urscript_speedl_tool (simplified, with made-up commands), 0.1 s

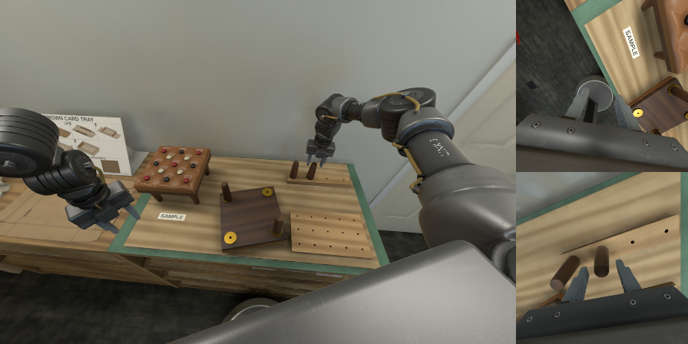R 267 604 584, 0 100 0, 98 0 -19, 50. L -366 460 222, 0 100 0, 71 0 70, 47. Base. Head -16 49. Camera 744, 0 75 66, 100 0 0

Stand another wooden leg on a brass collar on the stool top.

right: speedl(in_tool([0.000, -0.002, 0.067, 0.00, 0.00, 0.00]), a=5)
right: rq_move(139)
left: speedl(in_tool([0.000, 0.000, 0.000, 0.00, 0.00, 0.00]), a=5)
left: rq_move(147)
set_base([0.000, 0.000, 0.00])
set_head([0.00, 0.00])
